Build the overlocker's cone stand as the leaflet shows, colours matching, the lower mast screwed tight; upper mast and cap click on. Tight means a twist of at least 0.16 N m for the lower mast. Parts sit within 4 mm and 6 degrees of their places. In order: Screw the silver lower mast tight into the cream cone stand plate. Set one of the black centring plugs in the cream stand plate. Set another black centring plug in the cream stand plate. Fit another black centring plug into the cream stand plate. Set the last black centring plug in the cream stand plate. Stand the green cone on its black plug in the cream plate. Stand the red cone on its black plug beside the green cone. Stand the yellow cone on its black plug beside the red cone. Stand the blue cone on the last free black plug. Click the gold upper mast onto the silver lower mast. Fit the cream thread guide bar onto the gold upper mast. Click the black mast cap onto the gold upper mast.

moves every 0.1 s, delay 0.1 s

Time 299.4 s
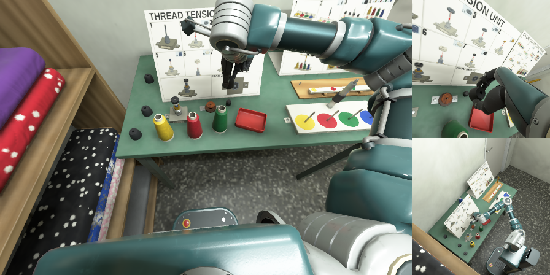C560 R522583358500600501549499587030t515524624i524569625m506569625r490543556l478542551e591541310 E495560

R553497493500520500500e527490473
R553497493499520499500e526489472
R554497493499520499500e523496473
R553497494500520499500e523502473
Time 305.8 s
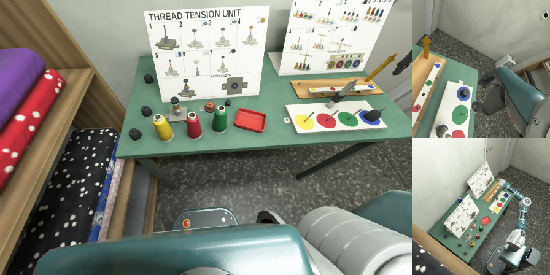C560 R641567353500600497598499481046t515516625i524577626m506577626r490540565l478540559e615540279 E495560

R456477525498487500500l501499501
R454481526498486500500
R454485526499486499500
R453488526499485499500
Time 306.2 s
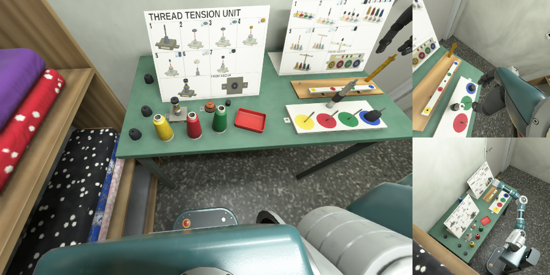C560 R622558364502600494600498501046t515516625i524577626m506577626r490540566l479539560e609535288 E495560

R453489527498485499500
R452491527498485499500e478484522
R452493526498484499500e478482519
R452492525499484499500e477486520
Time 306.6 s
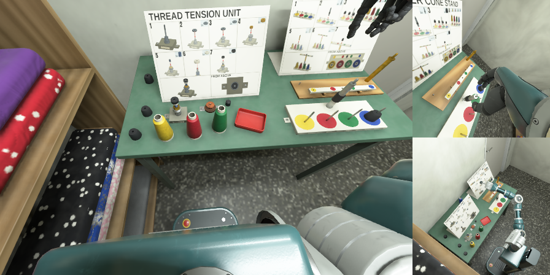C560 R602554376506600492597496523046t515516625i524577626m506577626r490540566l479539560e600528298 E495560

R451493524499484499500
R450494523499484499500
R449493522499483499500
R449492520499483498500
